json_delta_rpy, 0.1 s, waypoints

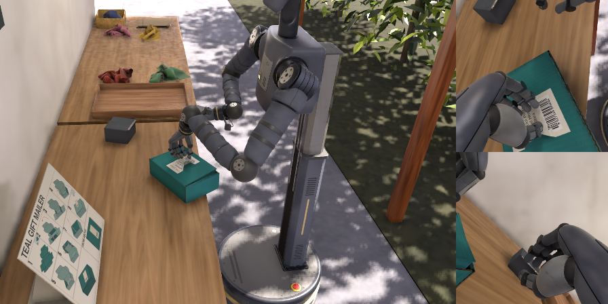R 399 -173 150, 63 -23 -74, 77 2 64, 13, tips 19 34 123, 21 63 125, 4 63 125, -13 63 121, -28 65 109. L 416 10 121, -21 14 -97, -59 77 24, 21, tips 13 -32 124, 21 -66 125, 4 -69 127, -12 -67 122, -27 -69 109. Base. Camera 563 1479 1062, -18 -83 -53, -98 18 5

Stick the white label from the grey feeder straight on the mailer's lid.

{"right": {"position": {"x": -13.6, "y": -57.9, "z": 35.0}, "rotation": {"roll": -0.4, "pitch": -0.3, "yaw": -0.2}, "grip": 0.16, "thumb": {"thumb_x": -2.5, "thumb_y": -2.6, "thumb_z": 0.6}, "index": {"index_x": 0.0, "index_y": -0.4, "index_z": 0.8}, "middle": {"middle_x": 0.0, "middle_y": 0.4, "middle_z": 0.1}, "ring": {"ring_x": 0.0, "ring_y": 0.1, "ring_z": 0.0}, "little": {"little_x": -0.1, "little_y": 0.0, "little_z": 0.0}}, "left": {"position": {"x": -8.6, "y": -1.0, "z": 1.8}, "rotation": {"roll": 0.9, "pitch": -0.1, "yaw": 3.4}, "grip": 0.25, "thumb": {"thumb_x": 1.7, "thumb_y": 4.3, "thumb_z": 1.1}, "index": {"index_x": 0.0, "index_y": -0.2, "index_z": 0.0}, "middle": {"middle_x": 0.0, "middle_y": 2.6, "middle_z": -0.9}, "ring": {"ring_x": 0.0, "ring_y": -1.0, "ring_z": 0.0}, "little": {"little_x": -0.8, "little_y": 0.4, "little_z": 0.4}}, "base": {"forward": -0.1, "left": 0.0, "turn_left": 0.0}}
